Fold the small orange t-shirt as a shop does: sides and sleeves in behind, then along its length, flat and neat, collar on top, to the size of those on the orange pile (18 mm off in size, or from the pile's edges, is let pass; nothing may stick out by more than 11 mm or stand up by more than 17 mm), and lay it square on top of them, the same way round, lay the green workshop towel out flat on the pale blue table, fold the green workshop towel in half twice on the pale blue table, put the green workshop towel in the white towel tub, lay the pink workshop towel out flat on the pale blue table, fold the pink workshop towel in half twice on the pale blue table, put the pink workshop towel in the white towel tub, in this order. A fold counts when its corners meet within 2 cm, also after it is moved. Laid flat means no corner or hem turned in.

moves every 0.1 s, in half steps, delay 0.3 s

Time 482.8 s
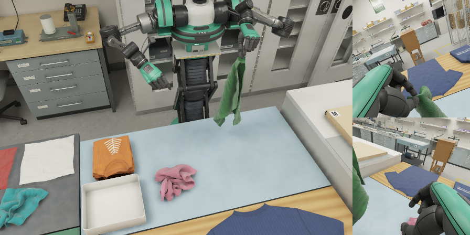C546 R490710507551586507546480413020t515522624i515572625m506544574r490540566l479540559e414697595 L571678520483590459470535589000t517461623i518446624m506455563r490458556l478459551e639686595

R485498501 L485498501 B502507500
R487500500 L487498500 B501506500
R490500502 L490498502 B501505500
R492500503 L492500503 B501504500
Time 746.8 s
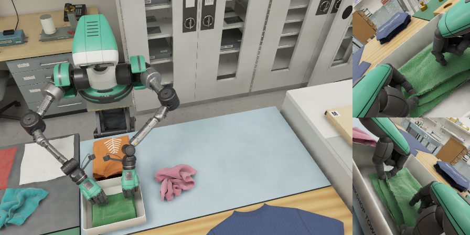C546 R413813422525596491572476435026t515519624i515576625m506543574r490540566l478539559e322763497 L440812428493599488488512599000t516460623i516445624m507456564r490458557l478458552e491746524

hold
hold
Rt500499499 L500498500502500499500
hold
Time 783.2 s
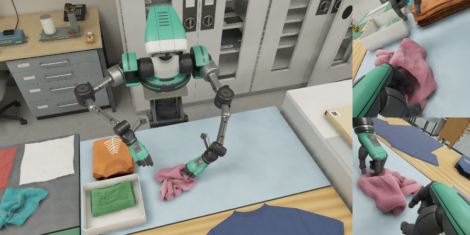C546 R466795463524597510555495417017t515524625i515570626m506543575r490540566l479539560e380751538 L517817464488598519590502544009t516471624i516436625m506456574r490460566l479461560e564762543

Lt500498500i500502500m500500497r500500497l501499497
Lt500500501i500499501m500500497r500500497
L500506500t499501501i499498501m500500497r500500497l500500498
Lr500499498l500499498
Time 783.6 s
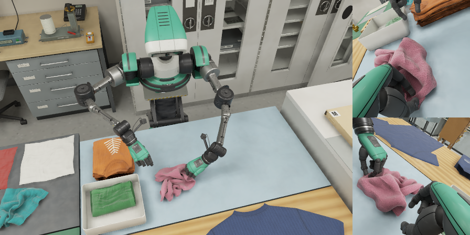C546 R466795463524597510555495417017t515524625i515570626m506543575r490540566l479539560e380751538 L517817464488598519590502544000t516463622i517444623m506456570r490460562l479461556e564762544

Lt499502501r500499500l500499499
Lt500503501i500498501m500500502l500500501
Lt499504502i499497502m500500508r500500507l500502507
Lt500499500i500501500m500500507l500501506
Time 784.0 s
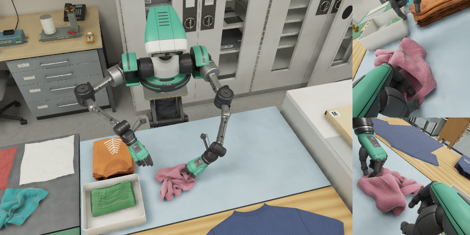C546 R466795463524597510555495417017t515524625i515570626m506543575r490540566l479539560e380751538 L517817464488598519590502544000t516463623i516442624m506456566r490459559l479459553e564762543

Lt500492498i501508498m500500501r500500502l500500501
Lt500491497i501509497m500500497r500500497
L501506502
Lt501488496i502510496m500500497r500500497l501499498
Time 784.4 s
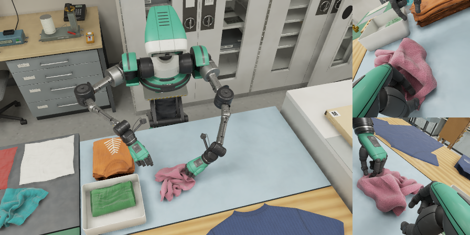C546 R466795463524597510555495417017t515524625i515570626m506543575r490540566l479539560e380751538 L517817464488598519590502544000t516463623i516442624m506456573r490459565l479461559e564762543

L500506500m500500497r500500497l501499498
Lt501488496i502510496m500500497l501499498
Lm500500497r499500497l500500498
Lm500500497l500500498
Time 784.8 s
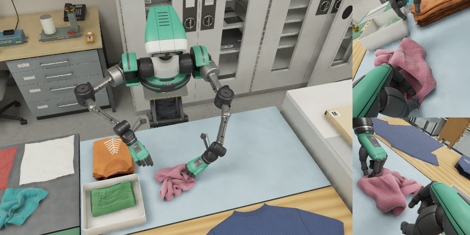C546 R466795463524597510555495417017t515524625i515570626m506543575r490540566l479539560e380751538 L517817464488598519590502544000t516462623i517444624m506456568r491460560l479460555e564762544

Lt500488496m500500497r500499498l500500498
Lm500499498l500499498
Li501511496m500499498r500499499
Lr499499499
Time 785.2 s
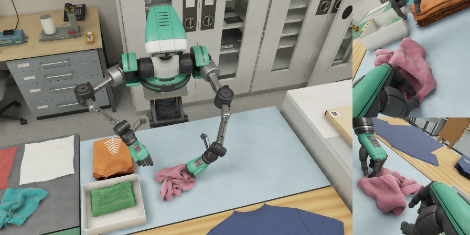C546 R466795463524597510555495417017t515524625i515570626m506543575r490540566l479539560e380751538 L517817464488598519590502544000t516462623i517444624m507456564r490459557l479459552e564762543

Lr499499499
Li502511496r500498499
L500498500t501487496
L500496500500498500500
L503490501500494500500
L505484502499492503500i502512495
L508474504497490503500
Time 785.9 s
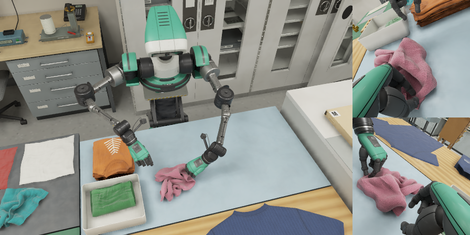C546 R466795463524597510555495417017t515524625i515570626m506543575r490540566l479539560e380751538 L517817464488598519590502544000t516461623i516444624m507455563r490457556l478458551e565762544

L508472505497490503500
L511470507499486503500
L511474507499484503500
L514474508498482501500
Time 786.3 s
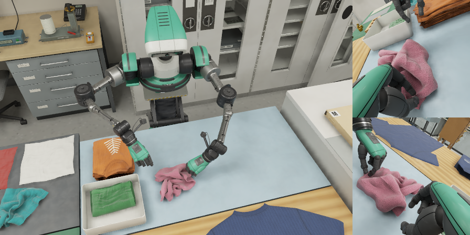C546 R466795463524597510555495417017t515524625i515570626m506543575r490540566l479539560e380751538 L518813464486598517587504549000t516461623i516444624m507455563r490457556l478458551e571761546

L516478509498482501500
L519478510498482501500
L520480514496482501500
L521478516497480503500
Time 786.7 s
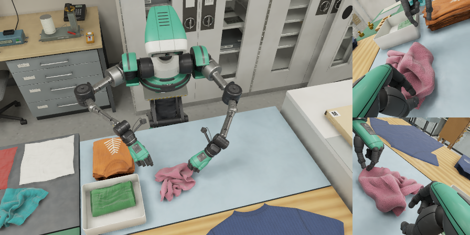C546 R466795463524597510555495417017t515524625i515570626m506543575r490540566l479539560e380751538 L521808466484598514581505559000t516460623i516444624m507455563r490457556l478458551e578759550

L523480517499480503500e539482530
L523482517499482503500
L526482518498482501500
L526486518498482501500
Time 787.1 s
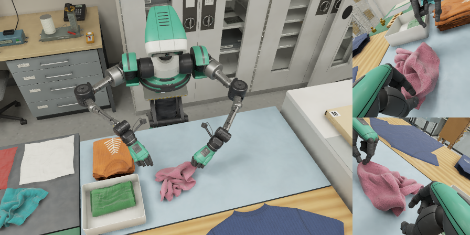C546 R466795463524597510555495417017t515524625i515570626m506543575r490540566l479539560e380751538 L525804468480598510572508569000t515460623i516443624m507455563r490457556l478458551e587757556

L527488516498484501500
L523492515498486501500
L517494513498490501500
L510494509500494500500
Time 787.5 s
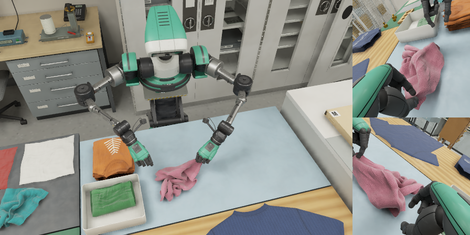C546 R466795463524597510555495417017t515524625i515570626m506543575r490540566l479539560e380751538 L530801471479598506563509577000t515460623i516443624m507455563r490457556l478458551e593754562

L506498504
L501500502500498500500
hold
hold
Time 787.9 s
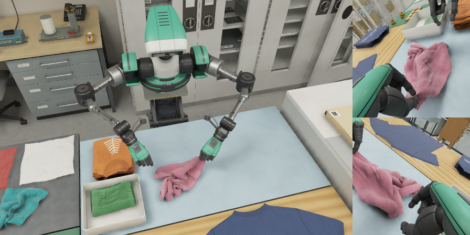C546 R466795463524597510555495417017t515524625i515570626m506543575r490540566l479539560e380751538 L533800473478598504558510581000t515460623i516443624m507455563r490457556l478458551e596753566

hold
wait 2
L503490501
L505480502498498501500
L508468505498496501500
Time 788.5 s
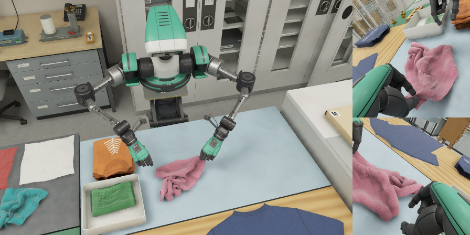C546 R466795463524597510555495417017t515524625i515570626m506543575r490540566l479539560e380751538 L533800473478598504557510581000t515460623i516443624m507455563r490457556l478458551e596753566

L509460507498494501500
L512450508497492503500
L512446510497492503500e513476519
L515444512496492501500
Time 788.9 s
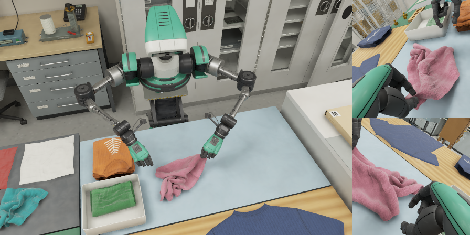C546 R466795463524597510555495417017t515524625i515570626m506543575r490540566l479539560e380751538 L534795474478597502555511583000t515460623i516443624m507455563r490457556l478458551e597751568

L513446512496492501500
L513446512497494503500
L513446512497494503500
L514446514495494504500
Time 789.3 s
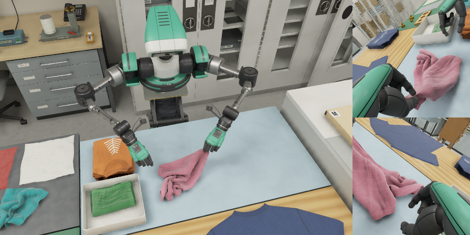C546 R466795463524597510555495417017t515524625i515570626m506543575r490540566l479539560e380751538 L537784476476597498550514585000t515460623i516443624m507455563r490457556l478458551e600747572

L514446516494494502500
L515446518494494502500
L515448518494494502500
L515448518495494504500e512484526
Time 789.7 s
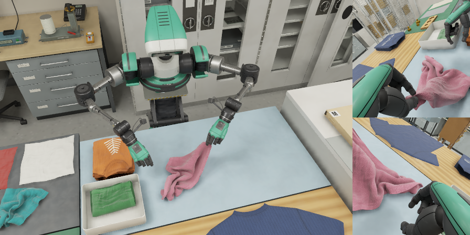C546 R466795463524597510555495417017t515524625i515570626m506543575r490540566l479539560e380751538 L540773478474596494546518587000t515460623i516443624m507455563r490457556l478458551e603745576

L517448517495494504500e508480523
L515452518496496501500e508484521
L513454517496496501500
L510470516498496501500
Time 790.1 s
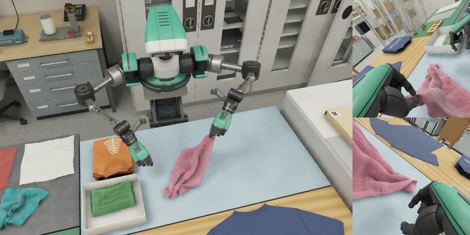C546 R466796463524597510555495417017t515524625i515570626m506543575r490540566l479539560e380751538 L543763482473596489542522588000t515460623i516443624m507455563r490457556l478458551e605742581

L508474510496496501500
L504486505
hold
L500498500
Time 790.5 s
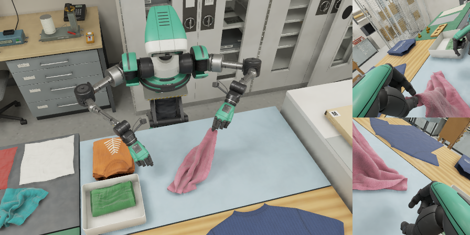C546 R466795463524597510555495417017t515524625i515570626m506543575r490540566l479539560e380751538 L545756484473595486539524589000t515460623i516443624m507455563r490457556l478458551e606741584

hold
hold
hold
hold
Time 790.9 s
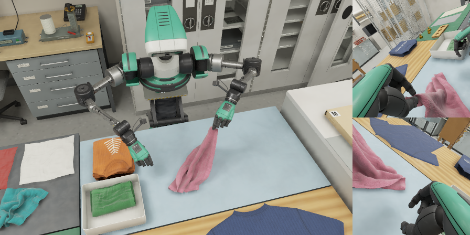C546 R466795463524597510555495417017t515524625i515570626m506543575r490540566l479539560e380751538 L545755485473595486539525589000t515460623i516443624m507455563r490457556l478458551e606740584

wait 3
R509498497500498500500
R523496494499496503500i500499500
R538496488500494504500
R549496484500492504500
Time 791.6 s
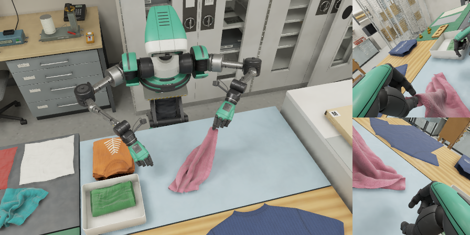C546 R466795463524597510556495417017t515524625i515570626m506543575r490540566l479539560e380751537 L545755485473595486539525589000t515460623i516443624m507455563r490457556l478458551e606740584

R558496479500490504500
R563496479498490505500t500501500
R564496478498490505500
R563496479498488505500
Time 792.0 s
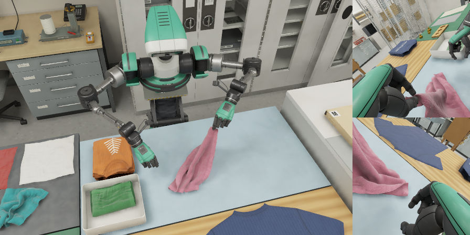C546 R475795460520597511560496420017t515524625i515569626m506543575r490540566l479539560e388751531 L545755485473595486539525589000t515460623i516443624m507455563r490457556l478458551e606740584

R562496477498488505500
R562498477498490505500i500499500e568492471
R561498480498490505500
R558498479498490505500
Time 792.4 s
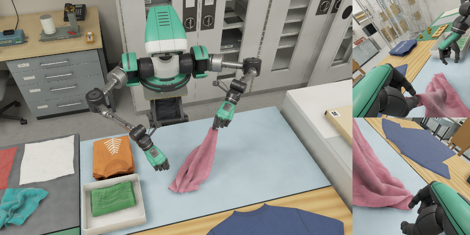C546 R488794455516598511566498425016t515525625i515569626m506543575r490540566l479539560e401751524 L545755485473595486539525589000t515460623i516443624m507455563r490457556l478458551e606740584

R556500479497490503500
R556504479497490503500t500501500
R555514482496490501500
R553522483496492500500
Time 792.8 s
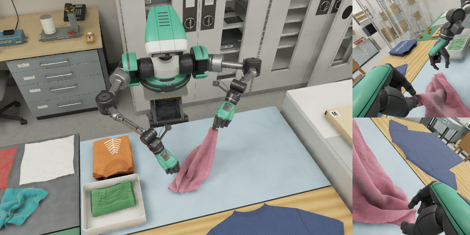C546 R499794451511599511572500430016t515525625i516569626m506543575r490540566l479539560e415750520 L545755484473595486539525589000t515460623i516443624m507455563r490457556l478458551e606741584

R551532481495492498500
R550538479496492500500i499499500
R546540481496492500500
R541538485496494500500
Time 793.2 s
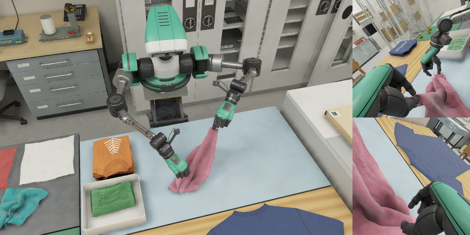C546 R510798447510599510576499435015t515526625i516569626m506543575r490540566l479539560e428753518 L545755485473595486539525589000t515460623i516443624m507455563r490457556l478458551e606741584

R532530488496496500500
R523524492497496499500
R511512496
R504504499
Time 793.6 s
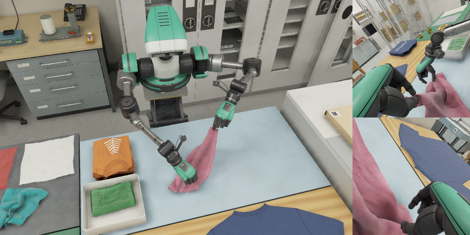C546 R518806444510599508579497439015t515526625i515568626m506543575r490540566l479539560e443756520 L545755484473595486539525589000t515460623i516443624m507455563r490457556l478458551e606741584

hold
hold
hold
R500502500
R500506500
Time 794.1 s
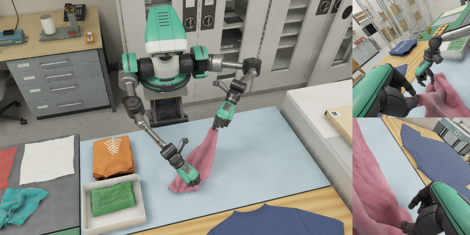C546 R520807443510599508580496440015t515526625i515568626m506543575r490540566l479539560e446757521 L545755485473595486539525589000t515460623i516443624m507455563r490457556l478458551e606741584

R502510499
R502514499498500501500
R502516499
R502518499
R502518499
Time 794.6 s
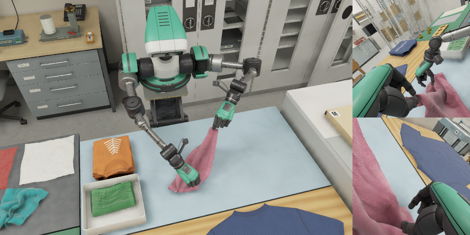C546 R520809443510599508580496440015t515526625i515568626m506543575r490540566l479539560e447758521 L545755485473595486539525589000t515460623i516443624m507455563r490457556l478458551e606741584

R503518501
R500518500
R500516500
R500512500
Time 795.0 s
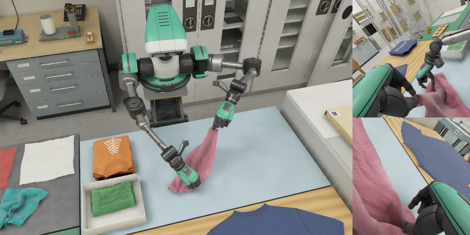C546 R521813443510599507580496440015t515526625i515568626m506543575r490540566l479539560e449760522 L545755485473595486539525589000t515460623i516443624m507455563r490457556l478458551e606741584

R500506500
hold
hold
R500500500
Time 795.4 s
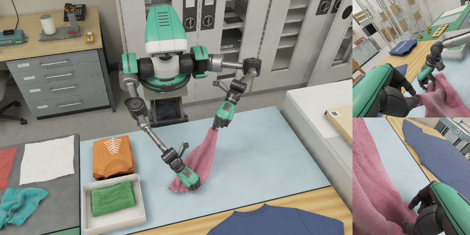C546 R521816443510599507580496440015t515526625i515568626m506543575r490540566l479539560e450761522 L545755484473595486539525589000t515460623i516443624m507455563r490457556l478458551e606741584

hold
Rt499501499
hold
R498502501
hold
